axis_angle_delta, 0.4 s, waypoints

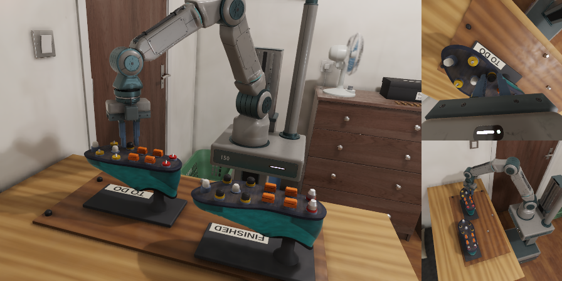R 510 -267 1010, 0 1 -100, -70 71 1, 24. Base. Camera 1203 183 1334, -89 -27 -36, -31 95 6

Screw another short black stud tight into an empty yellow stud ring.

position: -0.2 -0.1 1.4; rotation: 0.00 0.00 1.00 5.3
base: 0.0 0.0 0.0
